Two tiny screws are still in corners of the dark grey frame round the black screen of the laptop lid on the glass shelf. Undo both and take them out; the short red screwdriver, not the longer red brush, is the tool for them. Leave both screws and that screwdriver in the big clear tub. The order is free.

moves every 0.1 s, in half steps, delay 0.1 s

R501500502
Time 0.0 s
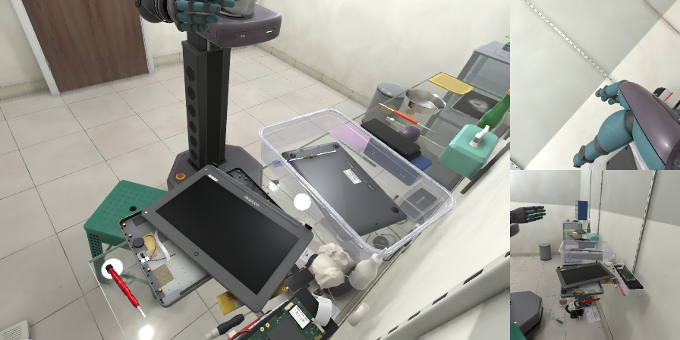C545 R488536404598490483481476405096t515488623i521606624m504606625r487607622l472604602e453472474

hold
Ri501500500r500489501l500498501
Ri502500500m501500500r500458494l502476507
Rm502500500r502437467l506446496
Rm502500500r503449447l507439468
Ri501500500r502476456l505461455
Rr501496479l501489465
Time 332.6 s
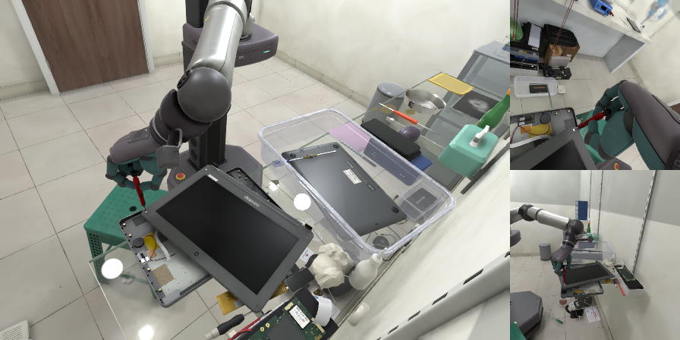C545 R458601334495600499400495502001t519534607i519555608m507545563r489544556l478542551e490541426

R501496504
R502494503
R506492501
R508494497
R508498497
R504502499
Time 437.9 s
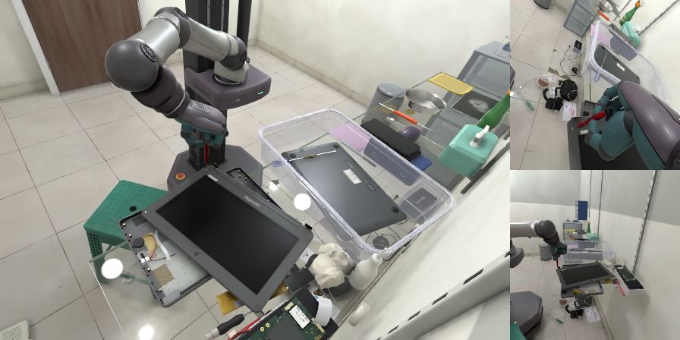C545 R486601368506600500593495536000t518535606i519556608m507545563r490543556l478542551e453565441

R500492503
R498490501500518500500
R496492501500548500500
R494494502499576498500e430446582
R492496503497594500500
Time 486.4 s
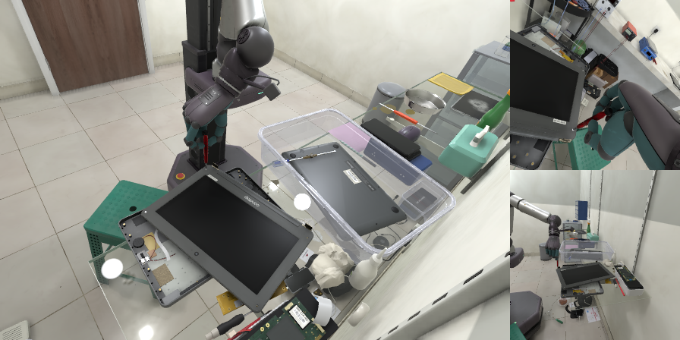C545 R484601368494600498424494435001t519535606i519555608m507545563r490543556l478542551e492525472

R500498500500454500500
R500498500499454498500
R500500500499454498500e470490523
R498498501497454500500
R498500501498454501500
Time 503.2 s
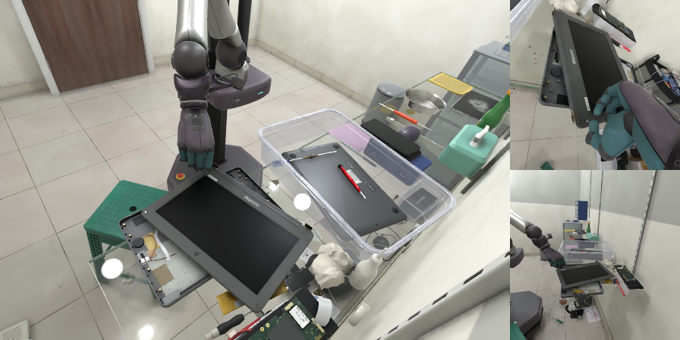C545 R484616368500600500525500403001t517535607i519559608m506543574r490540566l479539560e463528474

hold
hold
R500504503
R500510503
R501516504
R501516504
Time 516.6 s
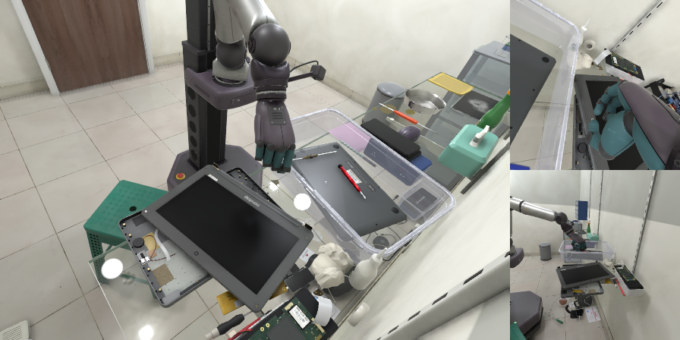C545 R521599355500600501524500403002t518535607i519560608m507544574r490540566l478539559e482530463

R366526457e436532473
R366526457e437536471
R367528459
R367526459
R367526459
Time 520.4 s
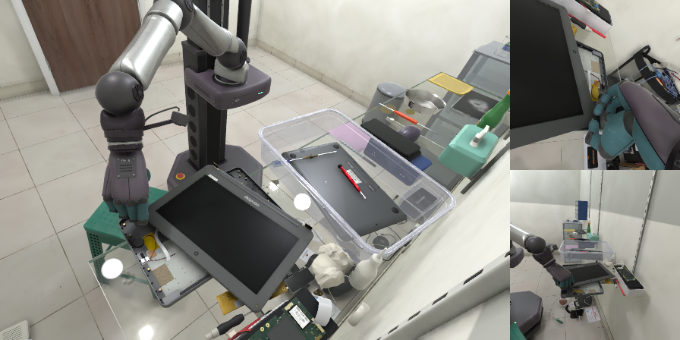C545 R458619334500600500524500403002t518535607i519560608m507544574r490540566l478539559e454555447

R500500503
R500502503
hold
hold
R501502502
R501504502
Rt500499500i500499501
R500498503i499499501
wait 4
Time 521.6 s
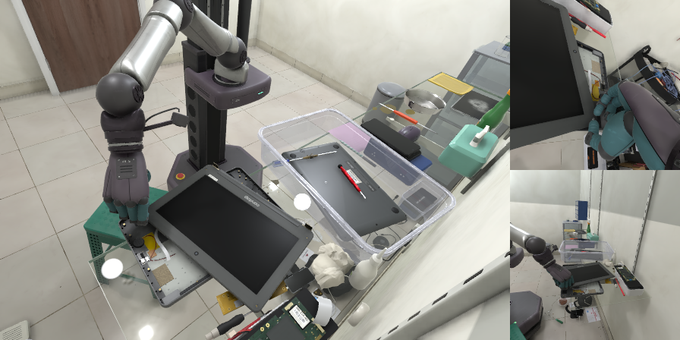C545 R458620334501600500524500403002t518534607i518559608m507544574r490540566l478539559e453555447

hold
Rt500505500i501495500
hold
Ri501495500
Ri500495500
R502500503t500503500
Ri500500499
Rt500500499i500498499
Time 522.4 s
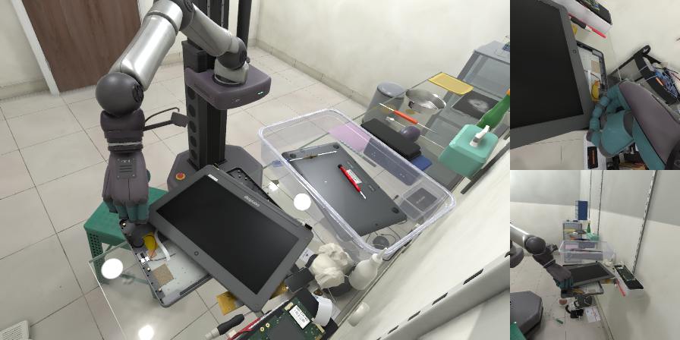C545 R458620334501600500524500403000t518539607i519553609m507544574r490540566l478539559e453555447

Rt500502498i501496498m500500499r500500499l501500499
Rt500502498i501495498m500500497r500500497l501500497
hold
Rm500500497r500500497
R501502504m500500497r500500497l501500498
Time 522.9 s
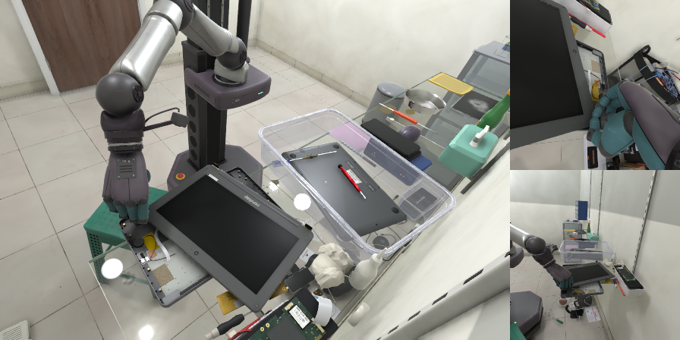C545 R458620334500600500524500403000t518539607i519553608m507544571r490540563l479539557e453555447

Rm500500497l501501498
Rm500500497r500500497l500501498
R501502504501500502500
Rm500500497r500501498l500501498
hold
hold
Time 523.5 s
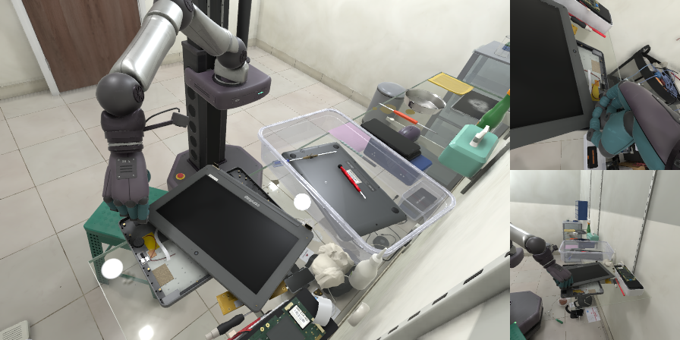C545 R458620334500600500523500403000t518539607i519553608m507544567r490540559l479540554e454555447

R501500504r500501499
R501498504
R501494504
R501490502
R501482502
R501474502
R501470502t501504497m500501499r499501499
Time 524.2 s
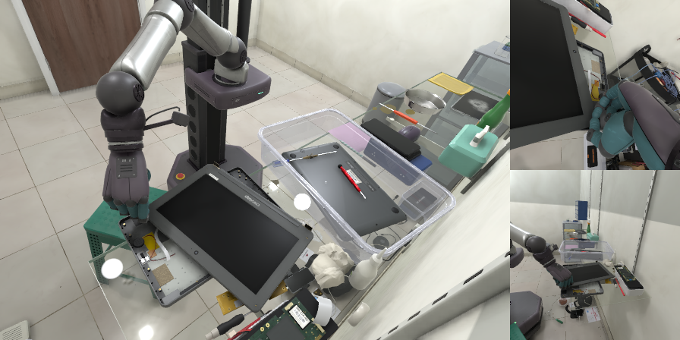C545 R458619334500600501524501403000t518539607i519552608m507544565r490541558l479541553e454555447

R500472503
R500478503
hold
hold
hold
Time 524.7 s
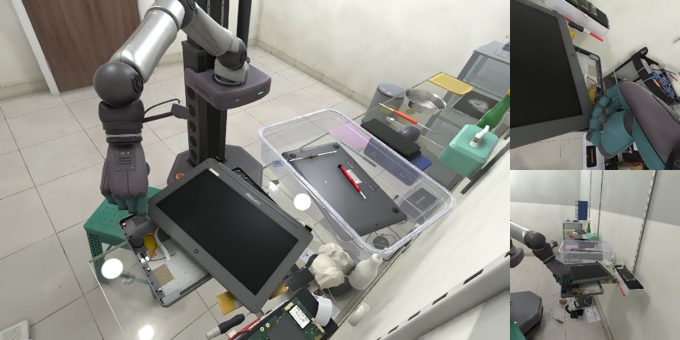C545 R458615334500600501524501403000t518539607i519553608m507545564r490542557l479541552e455554447

hold
hold
hold
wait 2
R511496504
R523490507
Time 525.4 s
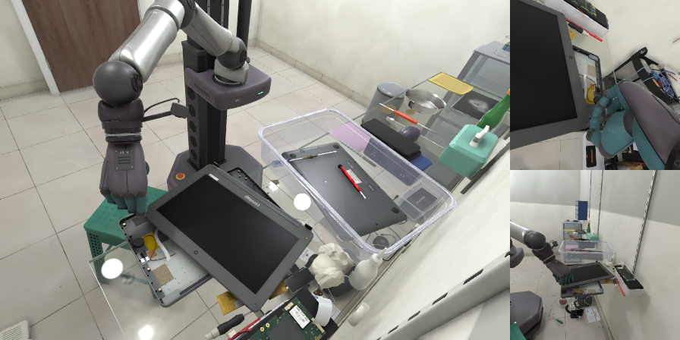C545 R458615334500600501524501403000t518539606i519552608m507545564r490542557l479541552e455554447

R551482514
R575474518
R597468524
R611464525
R616462526
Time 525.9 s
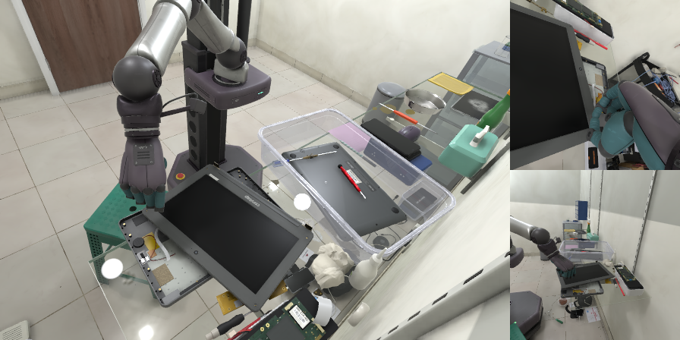C545 R468611336500600501524501403000t518539606i519552608m507545564r490542557l479541552e459548450

R619460527
R619460527
R620460528
R619464529t500503499i501496497
R620468528
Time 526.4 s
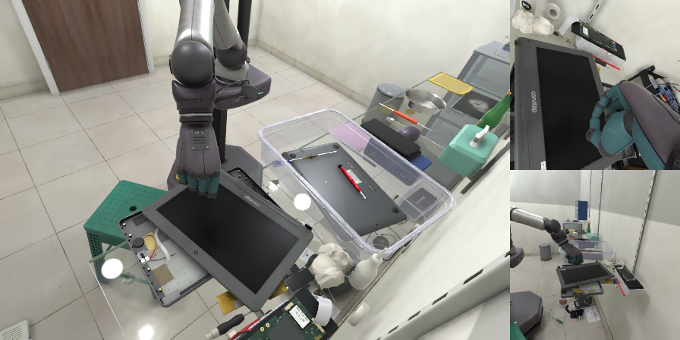C545 R492604341500600501523501403000t518539606i519552608m507545564r490542557l479541552e470540454

R622474530e550480512
R623478528e551484511
R624484530
R626486529
R626486529
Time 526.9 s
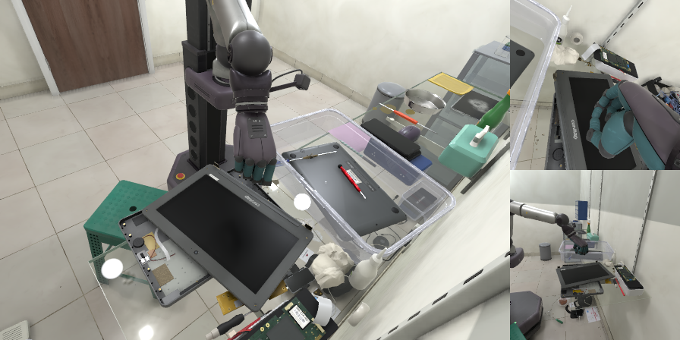C545 R517599347500600501523501403000t518539606i520552608m507545564r490542557l479541552e481535457

R624488530
R624490530
R620496531
R617508531
R610524531
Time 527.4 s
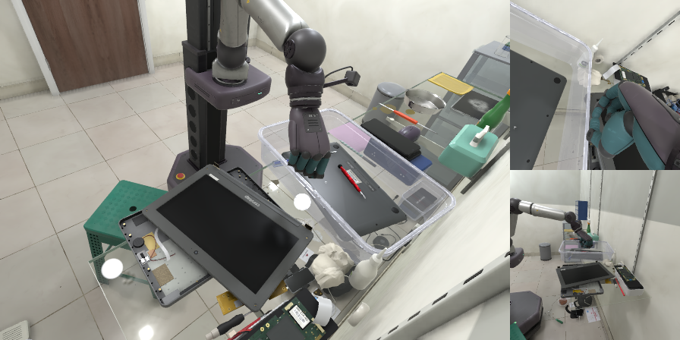C545 R542597353500600501524501403000t518539606i520552608m507545564r490542557l479541552e494534458

R599544530
R581562526
R560576522
R541582514e523518484
R526578510
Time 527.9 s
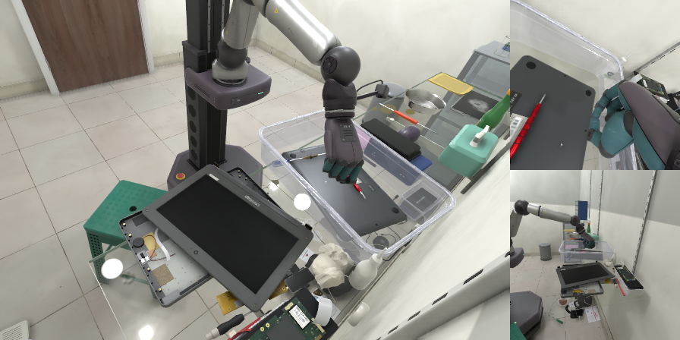C545 R561606358500600501523501403000t518539606i520552608m507545564r490542557l479541552e504536457

R516570508
R509552505
R504536505
R500522503
R500512503
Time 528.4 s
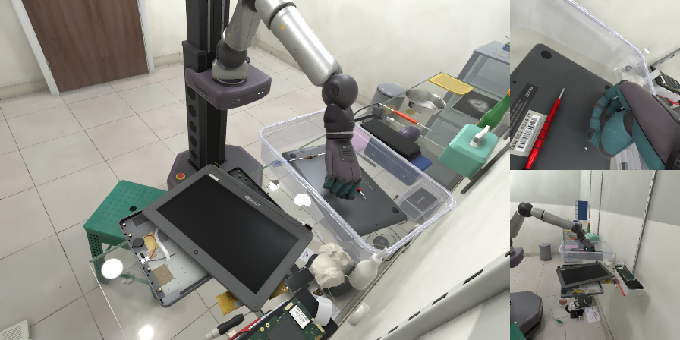C545 R565620359499600501523501403000t518539606i520552608m507545564r490542557l479541552e507539454

hold
R500502500
hold
hold
R498498501
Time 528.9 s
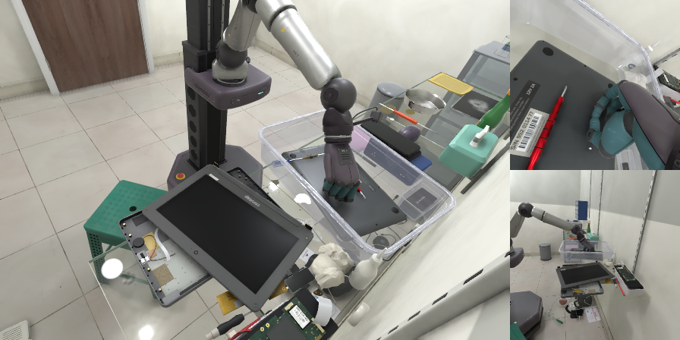C545 R565622359500600501523501403000t518539606i520552608m507545564r490542557l479541552e508540454

hold
Rt500502499i500498499
Rt500500499i500499500
Rt500498500i500502500
Rt500495501i500505500
Rt500494501i499508500m500499503r500500502l500500502
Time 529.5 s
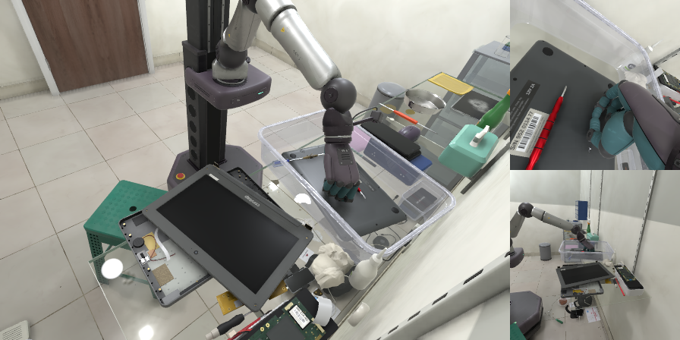C545 R565622359500600501523501403000t518539606i519552608m507545564r490542557l479541552e508540454

Rt500496500m500499505l500500503
Rm500500506r500498506l500499503
Rm499500506l500500503
Rm499500505r500500503l500500502
Rr500500502l500500502
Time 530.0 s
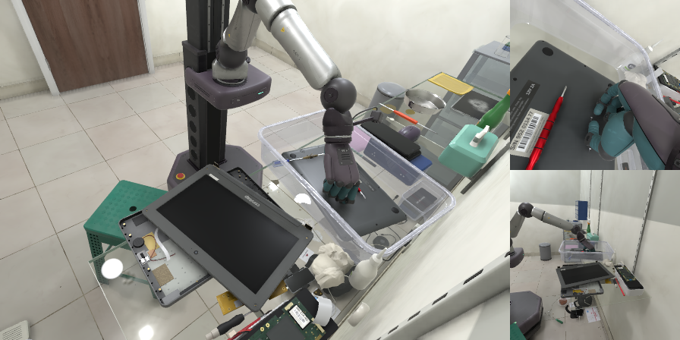C545 R565621359500600501523501403004t518534606i518560608m507544570r490540563l478540556e508540454

Rr500500502
Rm500500501
Rr500500502l501500501
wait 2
R498492501l500499501
R500482503t500494500i499506500
R498462504497498500500t499484502i498518500
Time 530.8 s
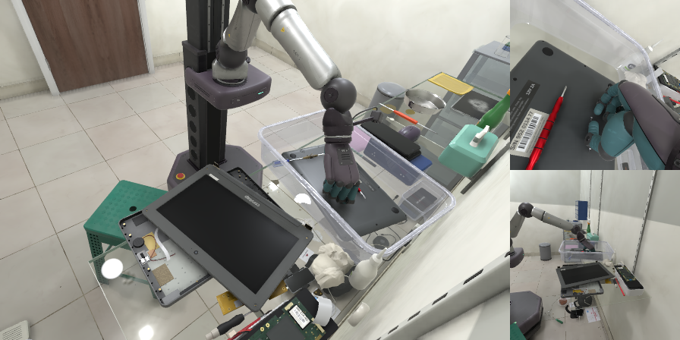C545 R565621359500600501523501403004t518533606i518560608m506544574r490540566l479540559e508540454

R496440508496498498500t497484502i497518501
R491414515490496497500t498489502
R487394523488494497500t499494500
R482378532484494495500t500497500l501500500
R477374543481492495500
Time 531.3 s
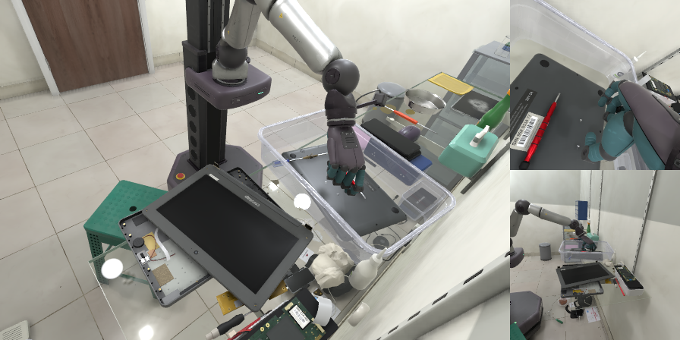C545 R564609361501600497525497403030t516516608i516579609m506544574r490540566l478539559e505535459

R470380556478492494500
R461388571475490494500
R454398578474490492500
R454408581474490492500
R461428568478492492500
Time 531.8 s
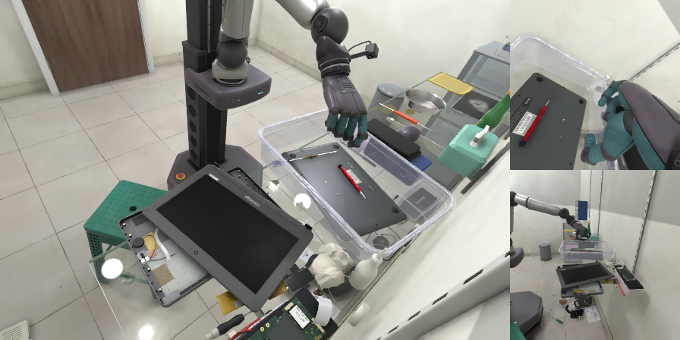C545 R558586371506598481531481407032t516515608i516579609m506544574r490540566l479539559e496522478

R471448550484494495500
R482470529
hold
hold
hold
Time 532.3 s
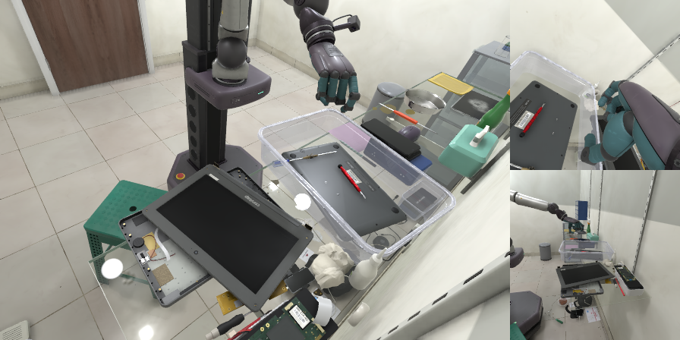C545 R553575381510595471533469411032t516515608i516579609m506544574r490540566l479539559e491517494

hold
hold
hold
R498500501
hold
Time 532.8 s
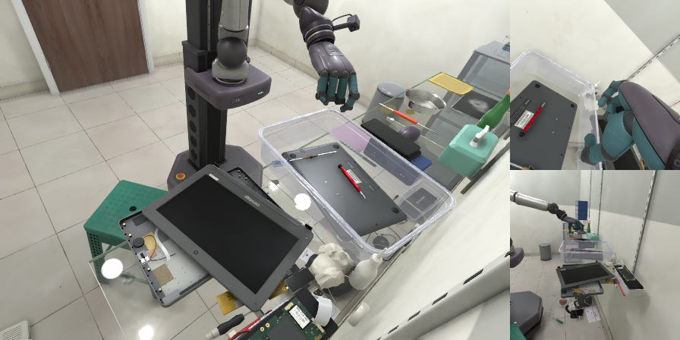C545 R553575381510595471533469411032t516515608i516579609m506544574r490540566l479539559e491517494

hold
hold
hold
hold
hold
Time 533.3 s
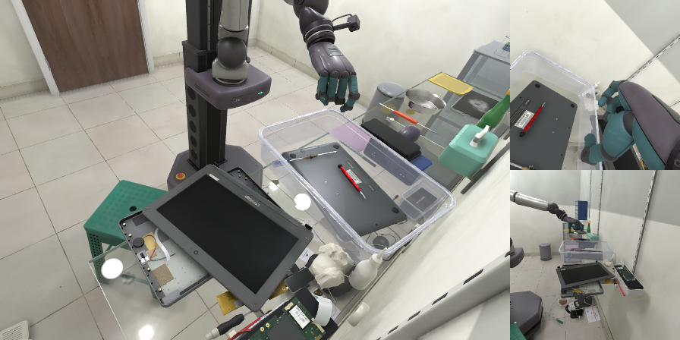C545 R553575381510595471533469411032t516515608i516579609m506544574r490540566l479539559e491517494

done
